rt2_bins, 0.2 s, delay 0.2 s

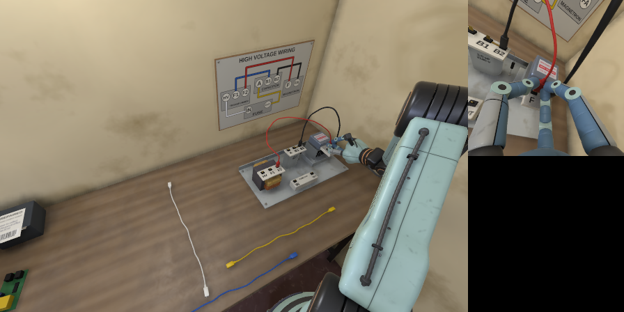R 367 -543 146, 90 -19 -39, -19 -98 5, 4, tips 0 -20 145, 3 2 146, -7 2 147. Base. Head -33 45. Camera 39 165 742, 59 -39 -71, -55 -83 0

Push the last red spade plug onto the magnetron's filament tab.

0 127 128 126 128 128 128 192 128 129 127 128 127 127 129 128 126 128 128 128 128 128
